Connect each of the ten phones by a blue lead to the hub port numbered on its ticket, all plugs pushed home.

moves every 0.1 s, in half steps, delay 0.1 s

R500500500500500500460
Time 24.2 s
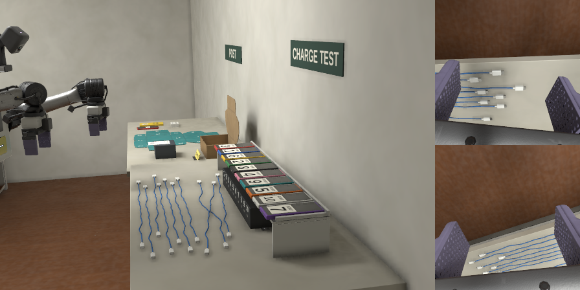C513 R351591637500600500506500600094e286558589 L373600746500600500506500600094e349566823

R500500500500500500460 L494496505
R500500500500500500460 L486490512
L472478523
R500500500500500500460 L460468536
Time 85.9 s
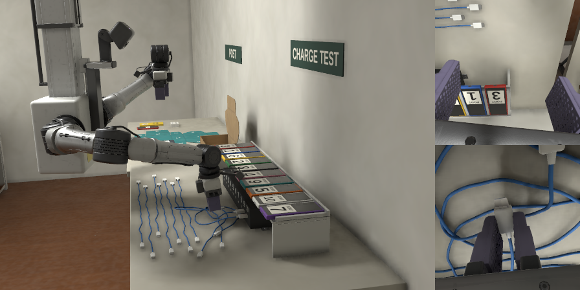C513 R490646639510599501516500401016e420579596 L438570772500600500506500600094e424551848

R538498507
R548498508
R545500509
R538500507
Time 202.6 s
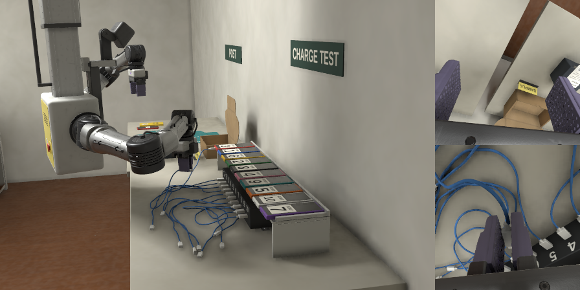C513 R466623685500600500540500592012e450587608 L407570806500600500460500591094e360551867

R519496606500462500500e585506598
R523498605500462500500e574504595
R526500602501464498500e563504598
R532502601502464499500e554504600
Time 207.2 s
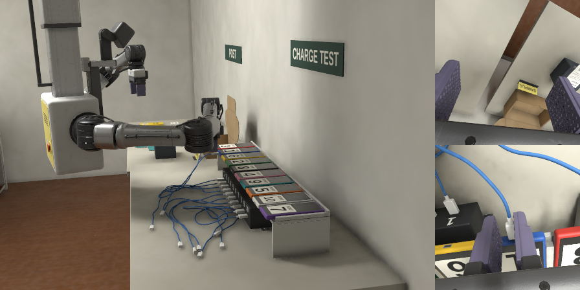C513 R488620742500600500484500599017e478588660 L407570806500600500460500591094e360551867

R485504402
R488516392
R488516392e462500397
R490516395
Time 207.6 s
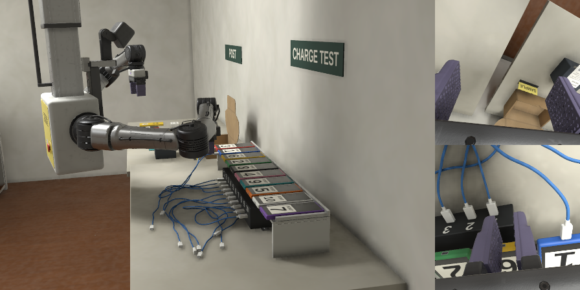C513 R485621721501600501484499599017e471589639 L407570806500600500460500591094e360551867

R490516395
R490516393
R488516392
R488514392
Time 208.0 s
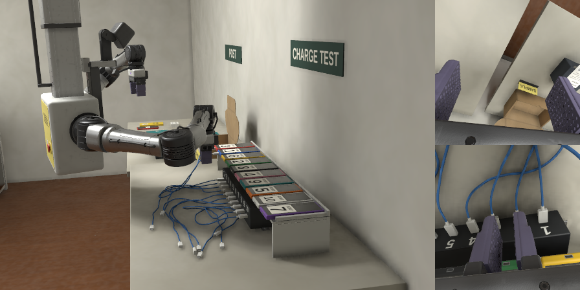C513 R482624698500600501484499599017e458590617 L407570806500600500460500591094e360551867

R490514395
R490516395
R489516397498498501500
R491512412492488506500
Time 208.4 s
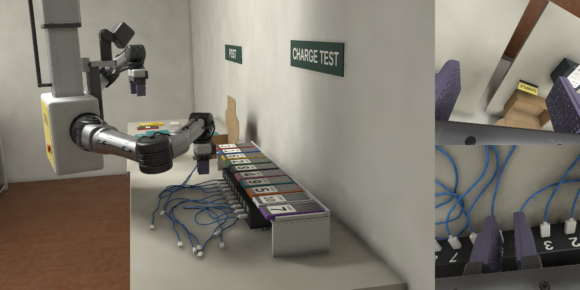C513 R480628675500600501484500599017e441588601 L407570806500600500460500591094e360551867

R492508429485478510500
R495508440481474513500
R494508444481472513500
R492506441480470513500
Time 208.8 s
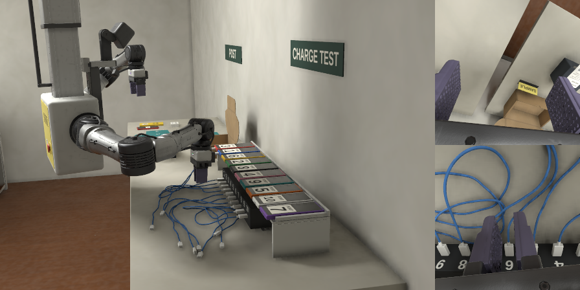C513 R478630659493599489468508594017e435588596 L407570806500600500460500591094e360551867

R492506441479470515500
R492506441479472515500
R494506442480472513500
R494506442481472513500
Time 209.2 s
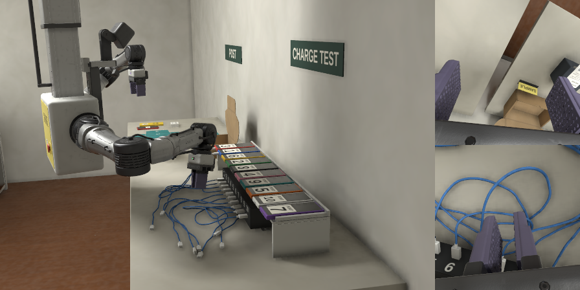C513 R477631646488595473447517583017e431587595 L407570806500600500460500591094e360551867

R494508442481472513500
R494506442480470513500
R494506444480470513500
R494506442481472513500
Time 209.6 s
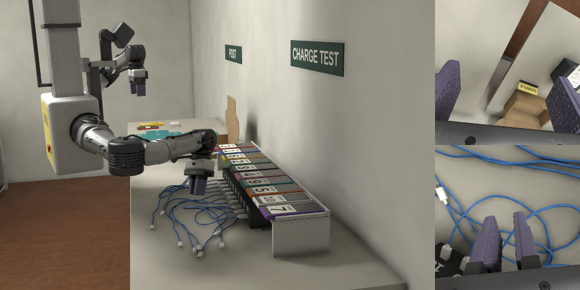C513 R475633634486589456428522566017e427587592 L407570806500600500460500591094e360551867

R494504442481472513500
R496504443480472513500
R496506443479470515500
R496506443479470515500
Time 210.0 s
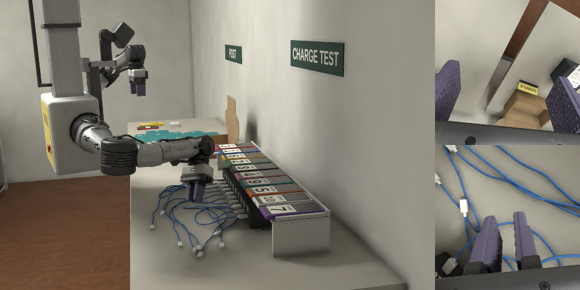C513 R474634621489580441414522546017e422585590 L407570806500600500460500591094e360551867

R496504443481470513500
R496504443481472513500
R496504443480472513500
R496504444480470513500e468492488
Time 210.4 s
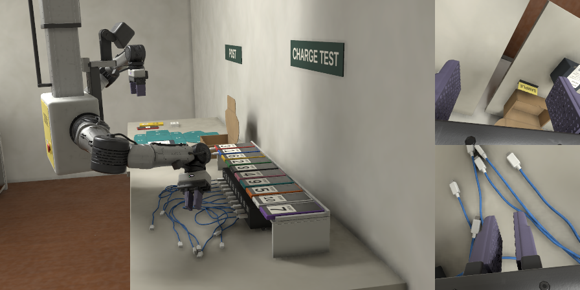C513 R473635608495569428404517523017e416583588 L407570806500600500460500591094e360551867

R498504445481470513500e469492491
R498506445481472513500e469488491
R498506445481472513500
R498504451484474512500
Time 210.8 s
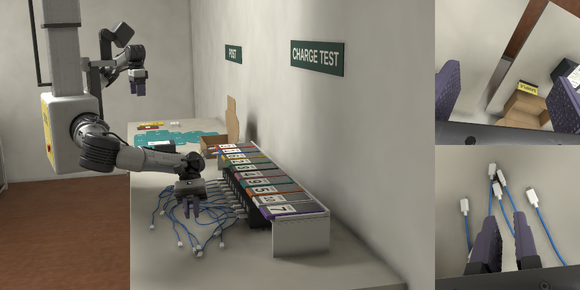C513 R473636596505558419400508499017e410580586 L407570806500600500460500591094e360551867

R497502460485478510500
R498502470489484507500
R499502481494490505500
R501500490498494501500
